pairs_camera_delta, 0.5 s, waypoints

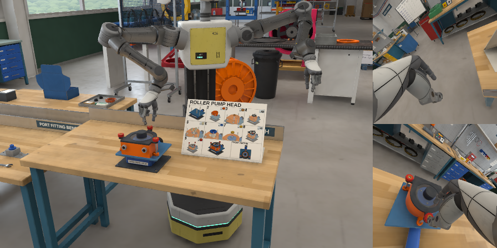R -188 -18 1720, 2 94 35, -64 28 -71, 25, tips 14 22 134, 16 80 135, 7 47 80, -11 43 72. L 667 -195 1820, 2 94 35, -18 -35 92, 24, tips 14 -23 134, 16 -79 135, 7 -47 80, -11 -44 72. Base. Camera 1638, -2 -93 -35

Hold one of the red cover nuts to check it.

R: position x=-2 y=+10 z=+19 rotation rx=-0.5 ry=-17.3 rz=-6.9 grip=+1 thumb thumb_x=+0 thumb_y=+0 thumb_z=+0 index index_x=+0 index_y=+0 index_z=+0 middle middle_x=+0 middle_y=+0 middle_z=+0 ring ring_x=+0 ring_y=-1 ring_z=-1 | L: position x=+0 y=+0 z=+0 grip=-1 thumb thumb_x=+0 thumb_y=+0 thumb_z=+1 index index_x=+0 index_y=+0 index_z=-1 middle middle_x=+0 middle_y=+0 middle_z=+1 ring ring_x=+0 ring_y=+0 ring_z=+0 | base forward=+0 left=+0 turn_left=+0.0
